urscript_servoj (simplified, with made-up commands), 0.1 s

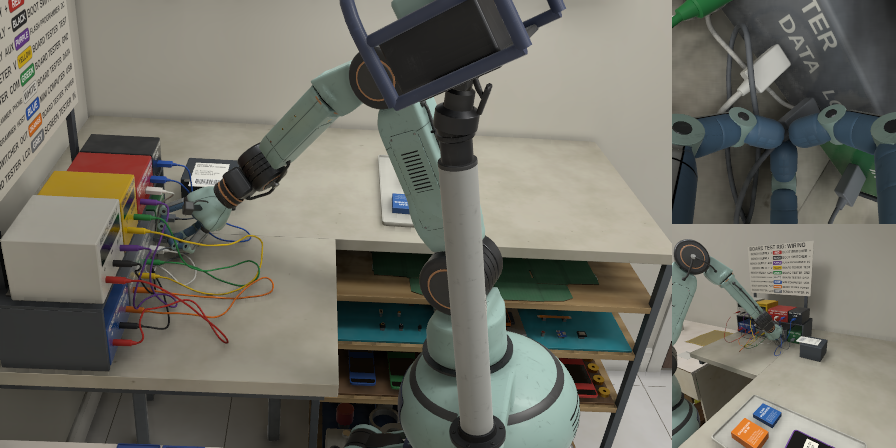R joints 11 10 120 99 25 -56, 549 -6 877, 68 27 -68, 60 -74 30, 5, tips 0 -9 133, 11 6 131, -9 5 133. Torso joints 114. Base. Camera -117 1117 1683, 24 -83 -51, -95 -31 6
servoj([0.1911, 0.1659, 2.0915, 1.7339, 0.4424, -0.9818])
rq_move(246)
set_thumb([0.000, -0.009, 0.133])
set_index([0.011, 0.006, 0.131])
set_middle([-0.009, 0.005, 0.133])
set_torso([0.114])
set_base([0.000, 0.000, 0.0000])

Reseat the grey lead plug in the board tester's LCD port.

servoj([0.1963, 0.1702, 2.0876, 1.7272, 0.4462, -0.9781])
rq_move(255)
set_thumb([0.000, -0.005, 0.130])
set_index([0.007, 0.004, 0.129])
set_middle([-0.004, 0.002, 0.129])
